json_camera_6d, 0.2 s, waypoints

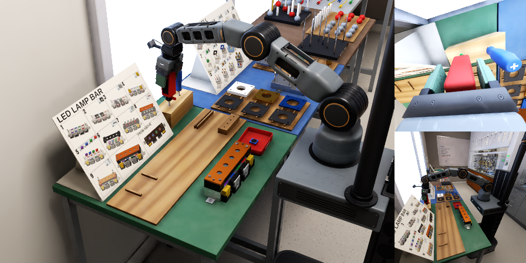R -113 -194 1789, -18 74 65, 53 -48 70, 64. Base. Camera 1029, 0 -83 -56
{"arm": {"position": [-0.113, -0.194, 1.789], "rotation": [-0.827, -0.472, 0.306, 0.532, -0.478, 0.699], "gripper": 0.064}, "base": [0.000, 0.000, 0.000]}

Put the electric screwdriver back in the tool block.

{"arm": {"position": [-0.106, -0.200, 1.780], "rotation": [-0.823, -0.489, 0.290, 0.532, -0.482, 0.696], "gripper": 0.064}, "base": [0.000, 0.000, 0.000]}
